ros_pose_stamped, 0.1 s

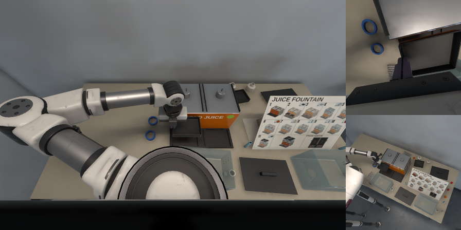R 537 0 159, 0 0 -100, 0 -100 0, 2. Base. Head 0 58. Camera 239 0 725, 53 0 -85, 0 -100 0
pose: {position: {x: 0.5367, y: 0.0000, z: 0.1594}, orientation: {x: 1.000, y: 0.001, z: 0.001, w: 0.001}}
gripper: {position: 0.0019}
base: {forward: 0.0000, left: 0.0000, turn_left: 0.000}
head: {pan: 0.000, tilt: 1.011}

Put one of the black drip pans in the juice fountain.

pose: {position: {x: 0.5367, y: 0.0000, z: 0.1264}, orientation: {x: 1.000, y: 0.000, z: 0.002, w: 0.001}}
gripper: {position: 0.0001}
base: {forward: -0.0002, left: 0.0001, turn_left: 0.000}
head: {pan: 0.000, tilt: 1.010}
